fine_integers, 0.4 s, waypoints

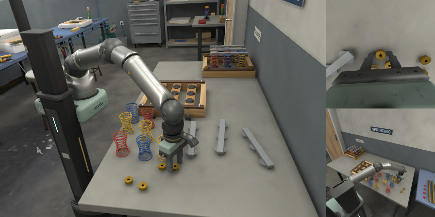R -228 -639 22, 0 0 -100, -96 26 0, 46. Base. Camera -841 -911 628, 79 39 -48, 41 -91 -6
-22812,-63870,2227,-19060,24931,3,4608,0,0,0

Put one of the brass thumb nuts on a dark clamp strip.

-22792,-63861,1612,-19061,24932,2,4608,24,2,1
